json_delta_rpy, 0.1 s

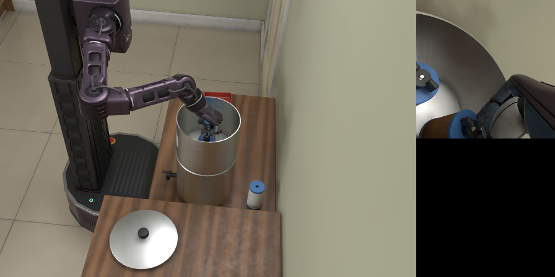R 464 -369 217, 0 -20 -98, 100 0 0, 0, tips 18 37 68, 15 39 104, 5 36 62, -8 33 56, -19 32 50. Base. Camera 521 -1445 1368, -4 67 -74, 99 11 4

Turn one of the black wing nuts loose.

{"arm": {"position": {"x": -2.3, "y": 3.8, "z": -1.2}}}
